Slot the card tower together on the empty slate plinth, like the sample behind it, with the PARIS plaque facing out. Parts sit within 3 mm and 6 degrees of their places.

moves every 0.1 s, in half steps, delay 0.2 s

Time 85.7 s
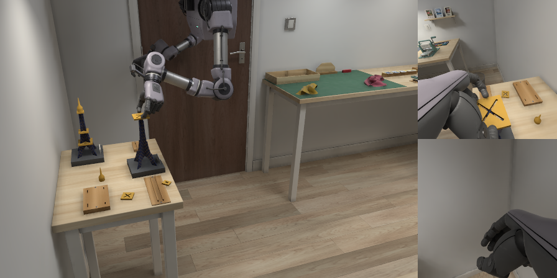C525 R393632759480576439405500530019t515530624i522563626m505564626r489540566l473538559e492580828 L433624562458589483455495589032t515486610i524421611m505455563r488457556l472460551e511616619

L500520500501498501500
L500530500
L500544500
L499558501
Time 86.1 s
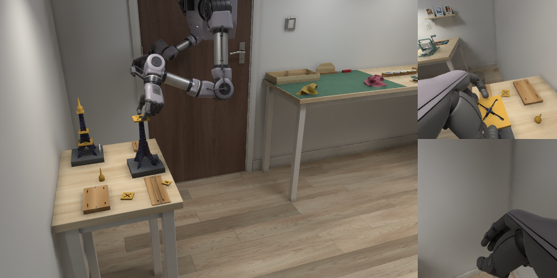C525 R393632759480576439405500530019t515530624i522563626m505564626r489540566l473538559e492580828 L433627562458589483454495589032t515486610i524422611m505455563r488457556l472460551e512616619

L500564503
L501568501
L501570501
L501570501
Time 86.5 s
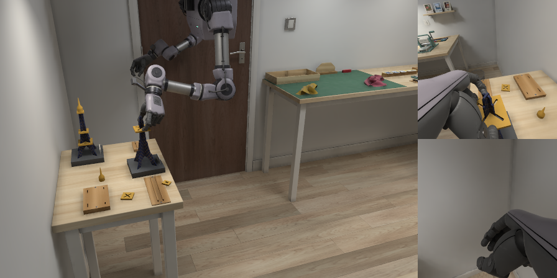C525 R393632759480577439405500530019t515530624i522563626m505564626r489540566l473538559e492580828 L433638562458589483454495589032t515486610i524421611m505455563r488457556l472460551e514617623

L501568501
L501566501
L501558501
L500546503
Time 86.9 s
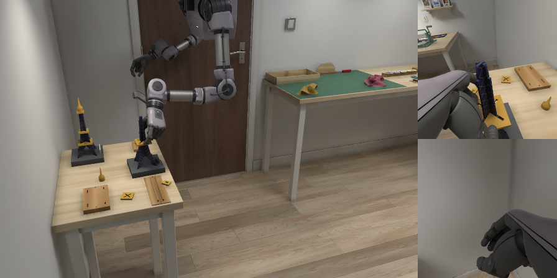C525 R393632759480576439405500530019t515530624i522563626m505564626r489540566l473538559e492580828 L433652562458589483454495589032t515486610i524422611m505455563r488457556l472460551e515618628

L499532501
L500522500
L499512499
L499506499
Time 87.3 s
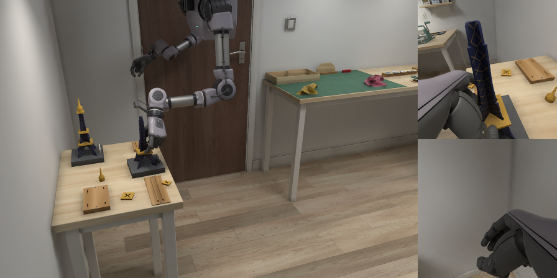C525 R393632759480576439405500530019t515530624i522563626m505564626r489540566l473538559e492580828 L433661562458589483454495589032t515486610i524421611m505455563r488457556l472460551e515619630

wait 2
Lt501496500i500504499
Lt500499500i500500501
L500502500t500501501i500499501
Lt500501502i500499502
L500500500t500502503i500498503
Li500498503
Lt500505507i500495507
Lt500504505i500495506
Li500497504m500500501
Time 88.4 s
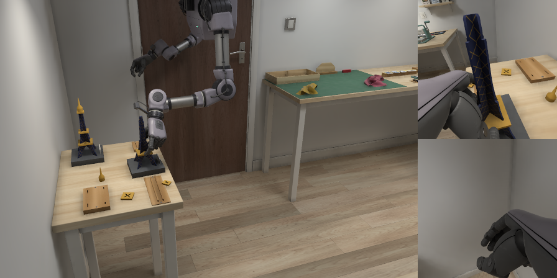C525 R393632759480576439405500530019t515530624i522563626m505564626r489540566l473538559e492580828 L433662562458589483454495589036t515488613i524419614m505455563r488457556l472460551e515619630

Li500501500m500501505r500502505l500501504
L500498500i500501499m500501506r500501505l501503505
L503490500m500500506r500501505l501502506
L508482503m500500506r500501505l500501504
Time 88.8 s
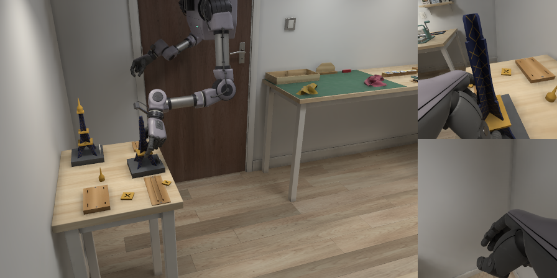C525 R393632759480576439405500530019t515530624i522563626m505564626r489540566l473538559e492580828 L433662562458589483454495589042t515492618i524415620m505456564r488458557l472460552e515619630

L517468506m500500505r500501505l500500503
L522454510m500500504l500500502
L525448510
L524452508
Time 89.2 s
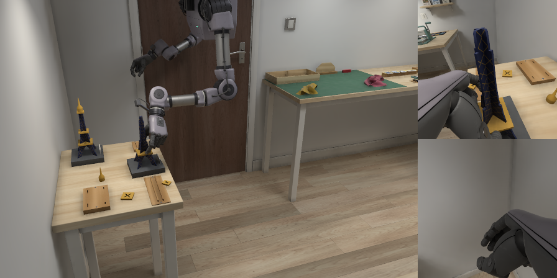C525 R393632759480576439405500530019t515530624i522563626m505564626r489540566l473538559e492580828 L435658563457589483454495589041t515492618i524415619m505456572r489460564l473462558e517619630

L518462505
L511476503
L504490502
hold
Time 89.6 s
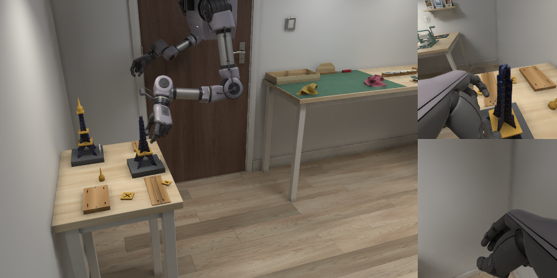C525 R393632759481576439405500530019t515530624i522563626m505564626r489540566l473538559e492580828 L440647565457589483454495589041t515492618i524415619m505456574r489460566l473462559e523617627

hold
L510500499500496500500t500498498i500502498
L521502500499492501500t500494493i500505493
L543508499499486501500i500505493
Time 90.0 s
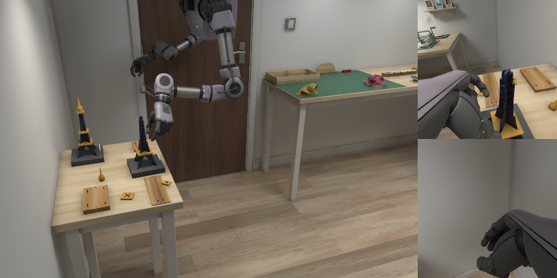C525 R393632759480576439405500530019t515530624i522563626m505564626r489540566l473538559e492580828 L440646565458589483454495588041t515492618i524415619m505456574r489460566l473462559e524617627

L561512499499480501500t500495493i500505493
L582514498497476503500t500497497i500502498
L595516498498472504500t500497500i500503500m500500499
L588514496500472503500t500499499i500501499m500501500
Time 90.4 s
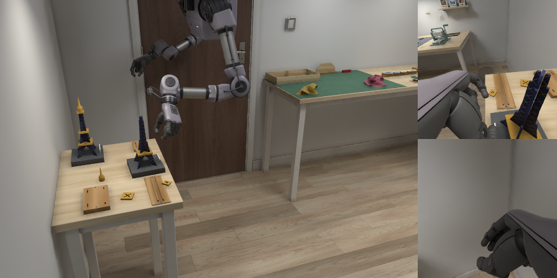C525 R393632759480576439405500530019t515530624i522563626m505564626r489540566l473538559e492580828 L451648564459588477443495582031t515485610i524422610m505456574r489460566l473462559e530615626

L570510496499476501500t500499500i500501500m500501500
L548508500499484501500t500498499i500502499m500500499r500500499l500500499
L531506499499490501500t500499500i500501500m500499500r500500501l500500501
L514504498t500497499i500503499r500501500l500501500
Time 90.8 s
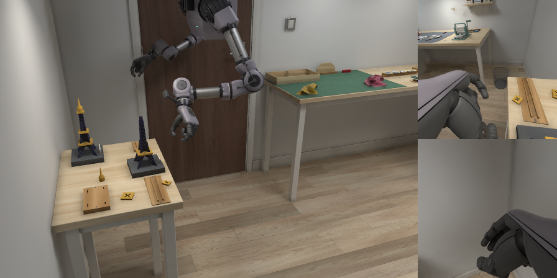C525 R393632759481576439405500530019t515530624i522563626m505564626r489540566l473538559e492580828 L469650563462587468429494570028t515483609i524424610m505457574r489460566l473462559e545609623

Lt500500499i500499500m500500501r500500501l500500501
Lt500501500i500499500
hold
hold
B498503497
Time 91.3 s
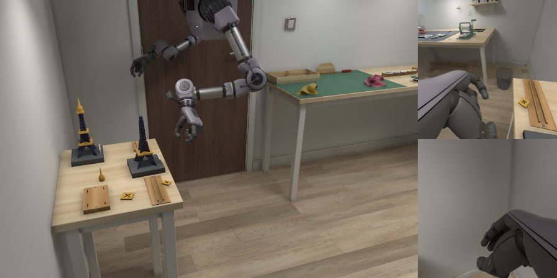C525 R393632759480577439405500530019t515530624i522563626m505564626r489540566l473538559e492580828 L471651563462587467427494568027t515482608i524425610m505456574r489460566l473462560e548607622

B494508491
B489513485
B485518479
B481523473
